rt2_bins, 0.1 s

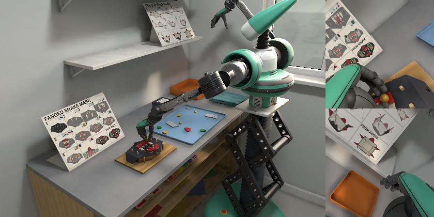R 509 -333 570, 0 0 -100, 99 10 0, 96, tips 15 -12 123, 21 106 124, 4 106 125, -13 107 122, -28 104 102. L 355 549 86, 1 -1 -100, -99 -12 -1, 17, tips 14 -29 124, 24 -60 126, 7 -62 125, -10 -43 55, -22 -42 50. Base. Camera -637 1414 827, 65 -65 -40, -71 -70 -2

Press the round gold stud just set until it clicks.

0 128 128 128 128 128 128 0 128 128 128 128 128 128 128 128 128 128 128 128 128 128 128 128 128 132 128 128 128 205 129 127 128 128 127 128 128 127 128 128 128 129 128 128 129 128 128 128
